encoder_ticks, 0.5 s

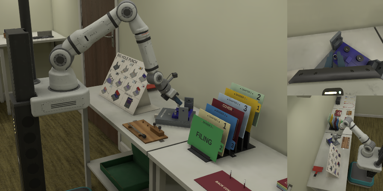R joints 23 50 114 145 29 14, 647 -181 92, 68 1 -73, 2 -100 0, 12. Torso joints 602. Base. Camera -389 -1879 850, 41 85 -34, 90 -43 0
2308,2617,3339,3697,2375,2203,12,602,0,0,2048

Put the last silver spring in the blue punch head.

2308,2641,3332,3713,2388,2185,9,602,0,0,2048
